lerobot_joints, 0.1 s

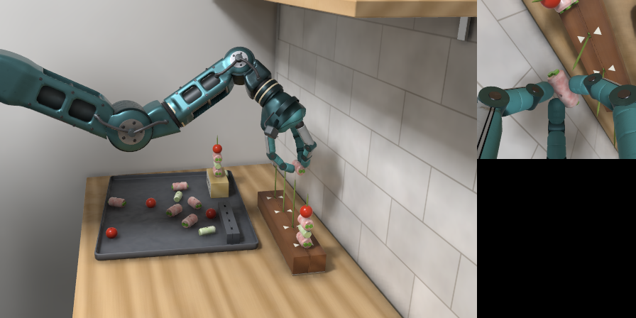R joints -6 53 69 -41 -83 -114, 732 -13 202, 39 -3 -92, -42 88 -21, 15, tips 0 -12 150, 20 12 153, -11 6 150. Torso joints 692. Base. Camera 355 -980 587, 22 91 -35, 97 -24 1
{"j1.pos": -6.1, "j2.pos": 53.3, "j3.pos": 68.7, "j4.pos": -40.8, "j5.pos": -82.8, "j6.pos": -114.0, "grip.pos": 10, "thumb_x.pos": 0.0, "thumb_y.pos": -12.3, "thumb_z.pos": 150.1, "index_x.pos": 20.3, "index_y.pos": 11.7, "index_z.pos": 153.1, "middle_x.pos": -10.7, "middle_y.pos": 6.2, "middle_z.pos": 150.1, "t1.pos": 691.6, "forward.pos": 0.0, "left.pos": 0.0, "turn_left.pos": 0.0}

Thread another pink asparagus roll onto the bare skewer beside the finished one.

{"j1.pos": -6.5, "j2.pos": 52.9, "j3.pos": 68.9, "j4.pos": -42.6, "j5.pos": -83.5, "j6.pos": -113.0, "grip.pos": 0, "thumb_x.pos": 0.0, "thumb_y.pos": -9.4, "thumb_z.pos": 148.8, "index_x.pos": 8.1, "index_y.pos": 4.2, "index_z.pos": 147.5, "middle_x.pos": -5.0, "middle_y.pos": 2.8, "middle_z.pos": 146.8, "t1.pos": 691.6, "forward.pos": 0.0, "left.pos": 0.0, "turn_left.pos": 0.0}
